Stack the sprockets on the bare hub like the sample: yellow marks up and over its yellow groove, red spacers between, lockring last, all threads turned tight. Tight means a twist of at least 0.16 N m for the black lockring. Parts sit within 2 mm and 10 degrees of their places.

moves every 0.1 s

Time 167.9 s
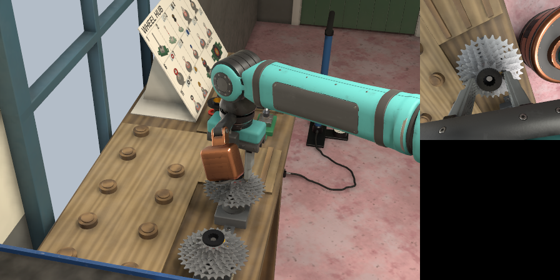C534 R512695501500600500595500468047

R500499499500435500500
R500499499500438500500
R501499499500458500500
R501499499501479500500
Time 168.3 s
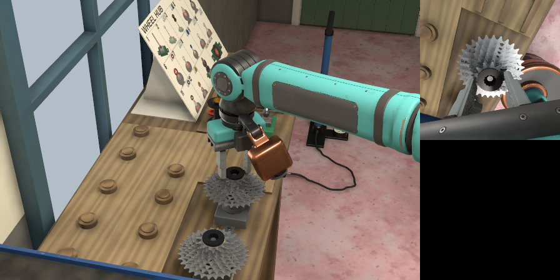C534 R512695501499600500591501541047

R501499499
hold
hold
R501499499500501499482
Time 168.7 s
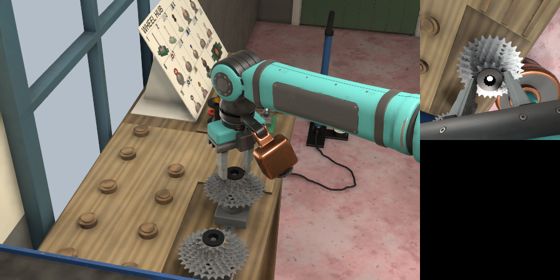C534 R512695501499600500589500545047

hold
hold
R501499499500500500500
R501499499500504500500
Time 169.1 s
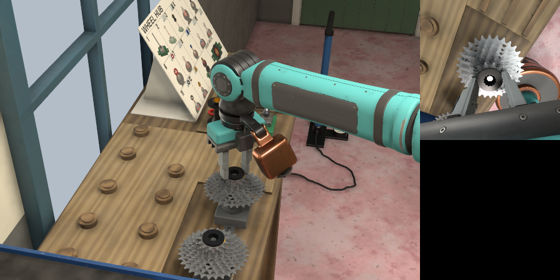C534 R512695501500600500589500545040

R501499499500523500500
R501499499500544500500
R501499499500559500500
R501499499500564500500
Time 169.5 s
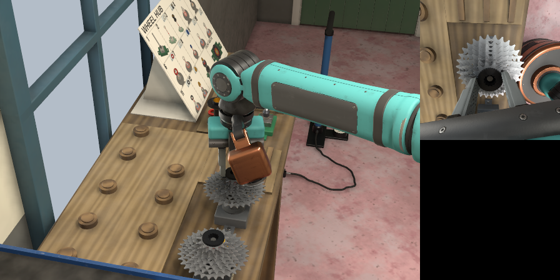C534 R512695501500600500600500492040

R501499499500565501500
R501499499500565501500
R501499499500565501500
R501499499500565500500
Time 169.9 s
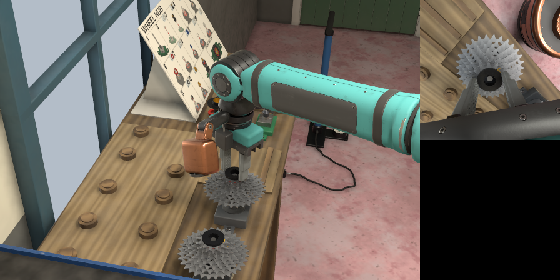C534 R512695501500600500563500422040

R501499499500565500500
R501499499500564501500
R501499499500564501500
R502499499500565500500
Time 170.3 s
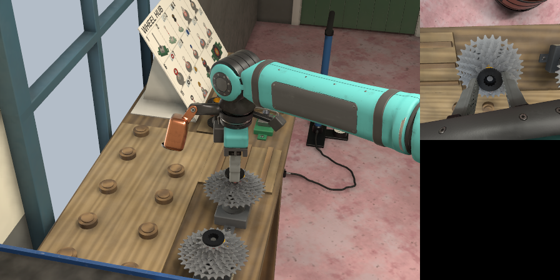C534 R512695501500600500487500401040

R502499499500565500500
R502499499500565500500
R501499499500565500500
R501499498500565500500
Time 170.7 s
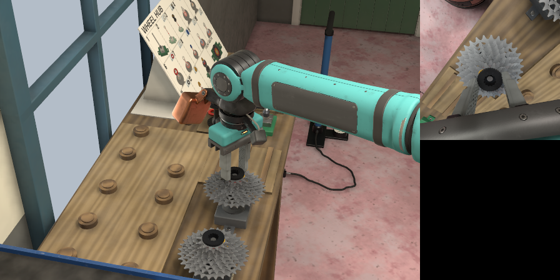C534 R512695502500600500418500442040

R501499498500565500500
R501499498500564500500
R501499498500564500500
R501499498499565500500
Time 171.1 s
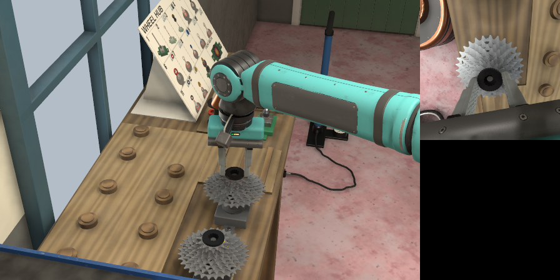C534 R512695502500600501402500519040

R501499498499565500500
R501499498500565500500
R501499498500565500500
R501499498500563500500
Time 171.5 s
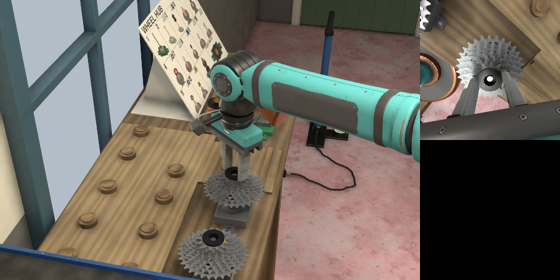C534 R512695502500600500447500585040

R501499498500555500500
R501499499500544500500
R500499499500532500500
R500499499500522500500
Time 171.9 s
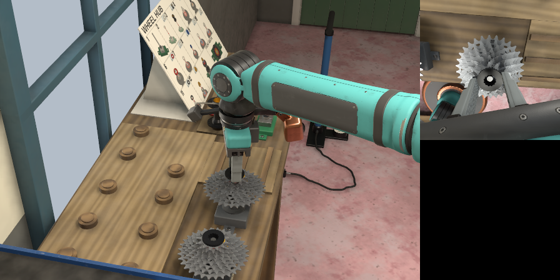C534 R512695501500600500497500600040

R500499499500513500500
hold
hold
hold
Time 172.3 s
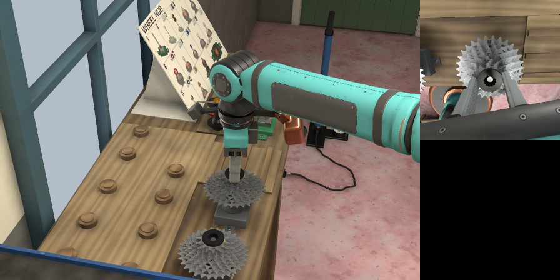C534 R512695501500600500503500600040

R501499499500502501510
hold
hold
hold
R501496499
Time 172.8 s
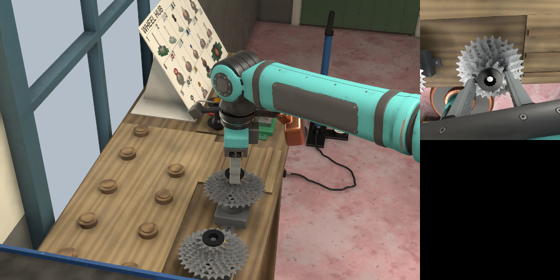C534 R512695501499600500505500600050

R502487498
R504476495
R510465489
R517459483
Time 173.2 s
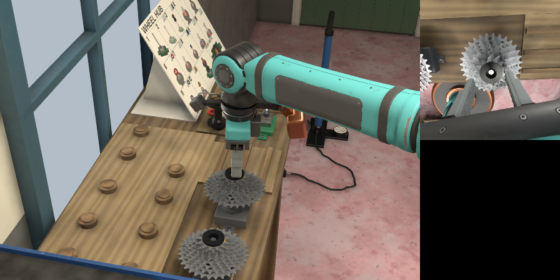C534 R513690501499600500505500600050

R521459480
R522465479
R519475482
R516484484
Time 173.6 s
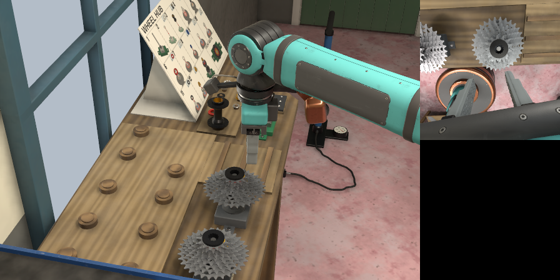C534 R520676494499600501505500600050

R510492490
hold
hold
hold
